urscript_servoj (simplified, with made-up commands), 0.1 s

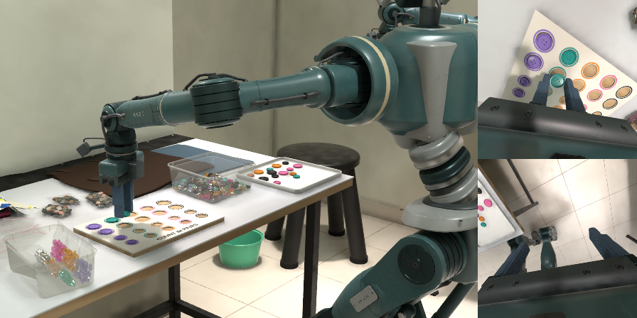R joints 108 73 -92 124 -77 100 -125, 352 -298 221, 0 0 -100, -5 -100 0, 110. L joints 83 86 -98 85 91 -75 26, 384 557 49, 1 -1 -100, 44 -90 1, 27. Torso joints 306. Base. Camera -876 1332 602, 72 -63 -29, -66 -75 1
right: servoj([1.8810, 1.2716, -1.5989, 2.1622, -1.3414, 1.7390, -2.1841])
right: rq_move(0)
left: servoj([1.4534, 1.4953, -1.7100, 1.4895, 1.5909, -1.3075, 0.4472])
left: rq_move(193)
set_torso([0.306])
set_base([0.000, 0.000, 0.0000])

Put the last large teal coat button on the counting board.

left: servoj([1.4223, 1.4814, -1.7238, 1.4740, 1.5950, -1.2635, 0.4446])
left: rq_move(205)
set_base([0.000, 0.000, 0.0002])
